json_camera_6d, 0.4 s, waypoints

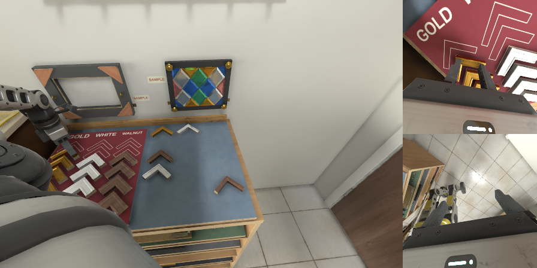R 440 209 48, 0 73 68, 82 39 -42, 110. L -502 56 653, 0 73 68, 77 43 -47, 41. Base. Head 35 43. Camera 545, 0 -73 -68
{"right": {"position": [0.440, 0.209, 0.048], "rotation": [0.574, -0.558, 0.599, 0.819, 0.392, -0.419], "gripper": 0.110}, "left": {"position": [-0.502, 0.056, 0.653], "rotation": [0.638, -0.525, 0.563, 0.770, 0.433, -0.469], "gripper": 0.041}, "base": [0.000, 0.000, 0.000], "head": [0.612, 0.749]}

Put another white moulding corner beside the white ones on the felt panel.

{"right": {"position": [0.441, 0.210, 0.047], "rotation": [0.574, -0.558, 0.599, 0.819, 0.393, -0.418], "gripper": 0.110}, "left": {"position": [-0.454, 0.041, 0.626], "rotation": [0.644, -0.523, 0.559, 0.765, 0.440, -0.470], "gripper": 0.081}, "base": [0.000, 0.000, 0.000], "head": [0.611, 0.749]}
